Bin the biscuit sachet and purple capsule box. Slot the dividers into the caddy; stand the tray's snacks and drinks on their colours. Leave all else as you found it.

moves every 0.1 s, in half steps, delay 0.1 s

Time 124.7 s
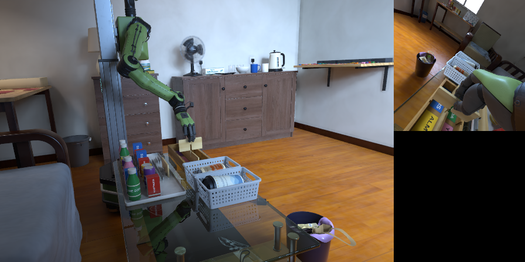C513 R488584567505600496538494408002t515538624i524555625m507554625r489543555e418493578

R500506500500500500500
R500508500
R500506500500500500500
hold
hold
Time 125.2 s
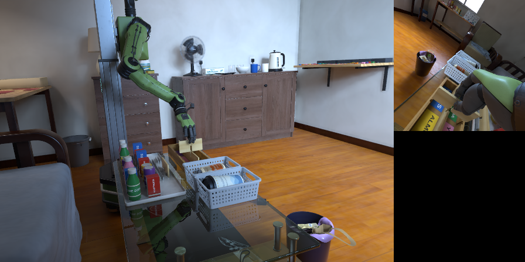C513 R488586567504600496538495408002t515538624i524555625m507554625r489543555e418495578

hold
hold
hold
R500498500500498500500t501511497i499496499m499492496
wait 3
R499500502505496496500
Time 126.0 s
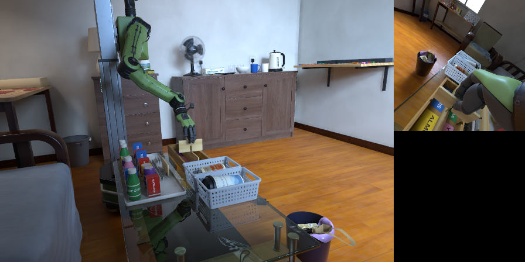C513 R488586567505600496539495408002t516538625i524556626m506553624r489543555e418494578

R497500500506490495500
R498500499505492496500
hold
hold
R502502501
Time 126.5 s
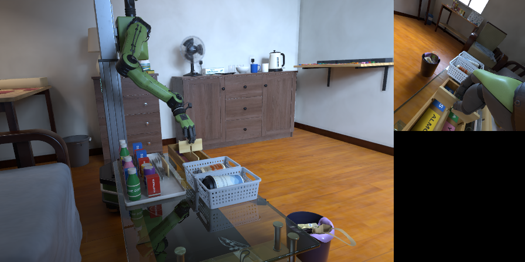C513 R488586567507600500543497410002t516538625i524556626m506553624r489543555e417492576

R502504501500498500500
R502506501
R500508500502498501500
R500510500
R500510500
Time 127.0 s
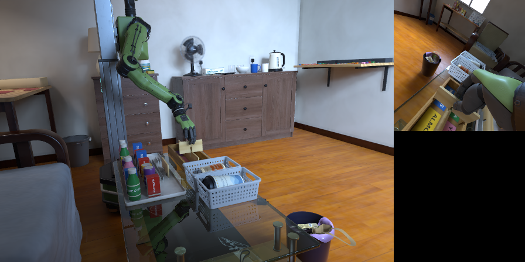C513 R488588568507600501545498411002t516538625i524556626m506553624r489543555e417493578

R501510498
R500510497t499511496i499495498m499494497
R500504500
R499500502500500500500
hold
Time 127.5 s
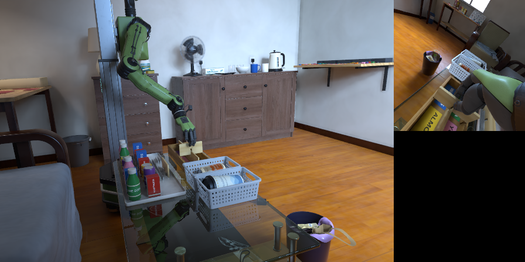C513 R488589567506600501545498411002t515538625i524555625m506553624r489543555e417495579

R500500500
hold
hold
R500500500500502500500
R501500498499504502500
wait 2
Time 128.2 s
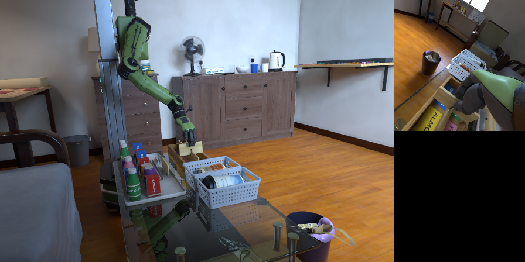C513 R488590567506600501543498410002t515538624i524555625m506553624r489543555e417495579

hold
R500502500
R500504500
R500508500
R502508501
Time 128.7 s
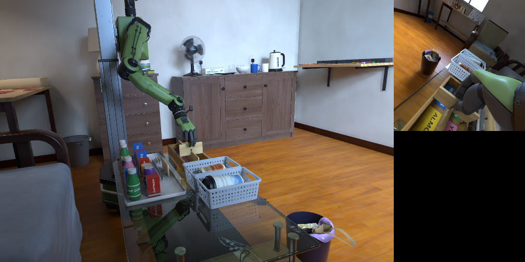C513 R488590567506600501543498410002t515538624i524555625m506553624r489543555e417496579

R500506500
R500506500
hold
Rm500495498
hold
R500500500
R500498503
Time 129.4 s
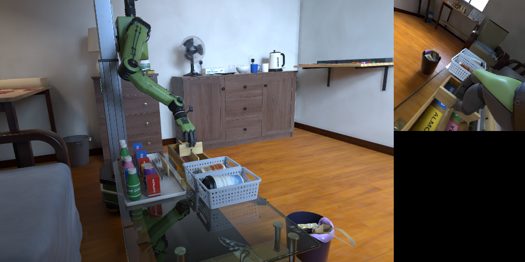C513 R488591567506600501543498410002t515537625i524555625m506553624r489543555e417496580

R500498503
hold
hold
hold
R501498498498502503500
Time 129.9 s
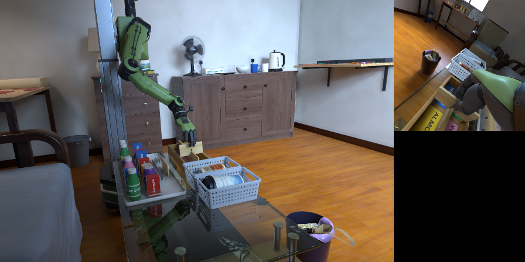C513 R488590568506600501543498410002t515537624i524555625m506553624r489543555e417496580

R501496498495504504500
R500496500
hold
hold
hold
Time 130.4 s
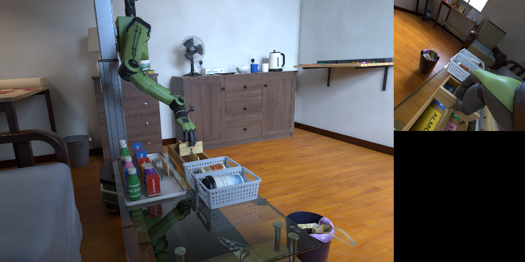C513 R488590567504600499542497409002t515537624i524555625m506553624r489543555e418497580

R500502497499500502500
R500504497
R500508500
R500508500
R500506500500500500500
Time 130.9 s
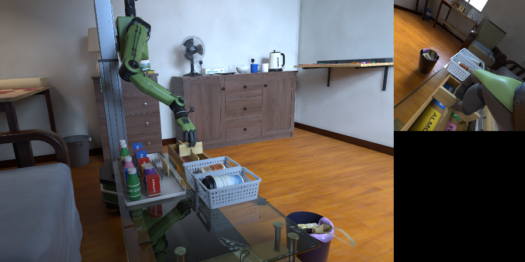C513 R488591567503600499541497409002t515538624i524555625m506553624r489543555e418498581

R501506498
hold
hold
R500500500
R500498503
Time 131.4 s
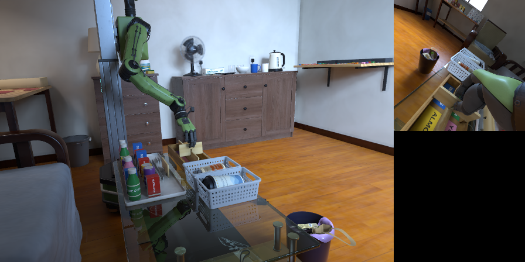C513 R488591567503600499541497409002t515538624i524555625m506553624r489543555e418498581

hold
hold
hold
R502498501500502500500
R500494503
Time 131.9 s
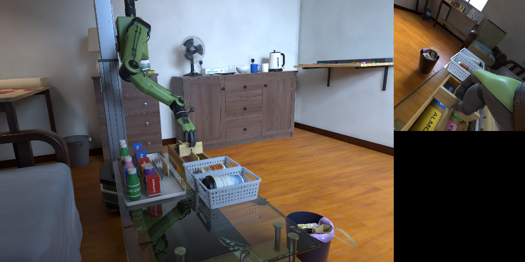C513 R488591567503600498541497409002t515538624i524555625m506553624r489543555e418498581

hold
hold
hold
R500502497499500502500
R500506497498500503500
R501508498
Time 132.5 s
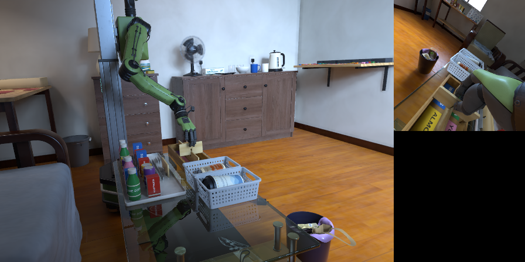C513 R488590567503600498541497409002t515538624i524555625m506553624r489543555e418498581

R500508500
R500506500500500500500
hold
hold
hold
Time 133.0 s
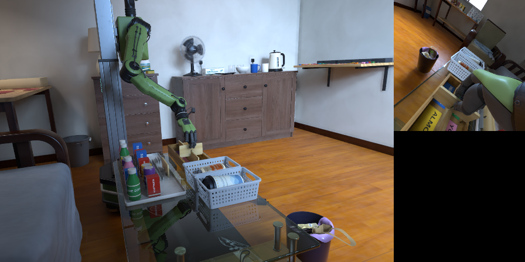C513 R488592567501600498541498409002t515538624i524555625m506554624r489543555e419499582

R500502500500500500500
R498506499501500498500
R500510500503500500500
R500510500
hold
hold
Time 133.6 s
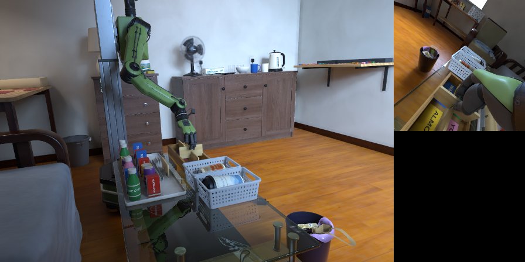C513 R488594567501600499541499409002t515538624i524555625m506554624r489543555e419501584

hold
Rt500506498i500498499m500497499
Rt500499500i500499500m500499500
Rt500498500i500501500m500501500
Rt500498500i500503500m500503500
Rt500497500i500505500m500504500
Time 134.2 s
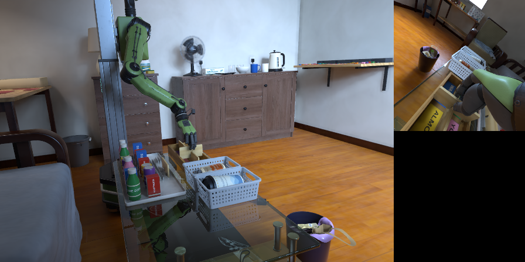C513 R488594567501600499541499409005t515535625i524556625m506554625r489543555e419501583

Rt500497500m500504500
Ri500503500m500504500r500498504
Rm500503500r501497506
Rm500502500r501498508
hold
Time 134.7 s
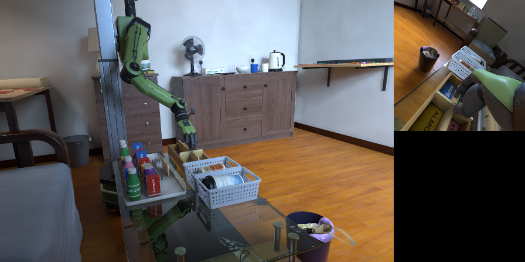C513 R488594567501600499541499409013t515532625i524561625m506560625r490540560e419500583

R500494500r500500504
R499480502498498499500
R496472505498496499500r500500502
R493474512497496500500m500501500
R491486516499498502500
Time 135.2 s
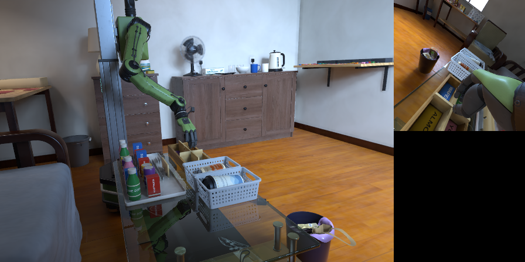C513 R488590568502600498542497409014t515532625i524561625m506561625r490540566e418497580

R492504514502500501500
R496518509503500502500
R499522504503500502500
R500522500
R500520500502502501500
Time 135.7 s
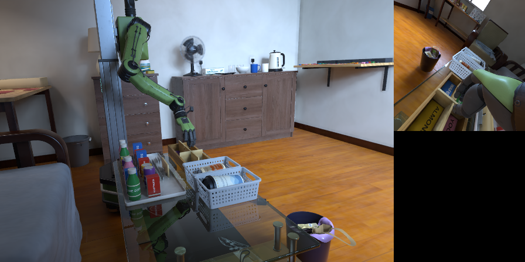C513 R487592570500600499543499410014t515532625i524561625m506562625r490540566e417500583

R502520501502502501500
R500520500502502501500
R500514500
R497510498502500501500
R498510496t501498500
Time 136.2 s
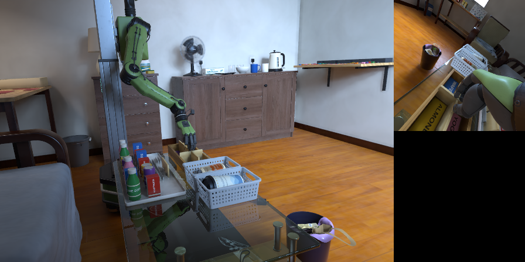C513 R487596571500600501542501409013t514534624i524561625m506562625r490540566e418502585

hold
hold
Rt501498501i499501501
Rm500500501
R497502498
R497490498497500500500t502497501i500502501
